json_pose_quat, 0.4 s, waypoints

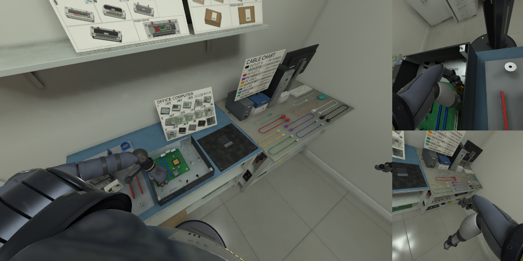R 410 -409 434, 0 0 -100, 100 0 0, 96, tips 15 -12 123, 21 106 124, 4 106 125, -13 107 122, -28 104 102. L 286 318 42, 1 21 -98, 5 98 21, 19, tips 16 -30 124, 24 -63 124, 5 -64 124, -10 -42 56, -22 -42 51. Base. Camera 122 29 788, 60 24 -76, 37 -93 0
{"right": {"position": [0.410, -0.409, 0.434], "rotation": [0.000, -0.707, -0.707, 0.000], "gripper": 0.096, "thumb": [0.015, -0.012, 0.123], "index": [0.021, 0.106, 0.124], "middle": [0.004, 0.106, 0.125], "ring": [-0.013, 0.107, 0.122], "little": [-0.028, 0.104, 0.102]}, "left": {"position": [0.286, 0.318, 0.042], "rotation": [0.002, 0.027, 0.994, 0.106], "gripper": 0.019, "thumb": [0.016, -0.030, 0.124], "index": [0.024, -0.063, 0.124], "middle": [0.005, -0.064, 0.124], "ring": [-0.010, -0.042, 0.056], "little": [-0.022, -0.042, 0.051]}, "base": [0.000, 0.000, 0.000]}

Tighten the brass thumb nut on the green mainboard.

{"right": {"position": [0.410, -0.410, 0.434]}, "left": {"position": [0.286, 0.318, 0.043], "rotation": [-0.043, -0.412, 0.905, 0.096], "thumb": [0.017, -0.029, 0.123], "ring": [-0.010, -0.041, 0.058], "little": [-0.022, -0.041, 0.052]}, "base": [0.000, 0.000, 0.001]}
